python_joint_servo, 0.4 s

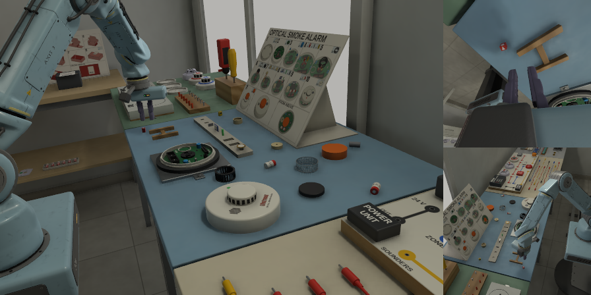R joints -29 38 29 97 -39 60 -18, 414 396 62, 0 -1 -100, 93 -36 0, 17. Torso joints 440. Base. Camera 301 -716 384, 28 88 -38, 94 -34 -9
arm.servo_j([-0.502, 0.665, 0.510, 1.688, -0.685, 1.052, -0.308])
arm.gripper.move(0.017)
torso.move(0.440)
base.move(0.000, 0.000, 0.000)

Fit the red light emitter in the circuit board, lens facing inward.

arm.servo_j([-0.561, 0.724, 0.521, 1.646, -0.728, 1.040, -0.360])
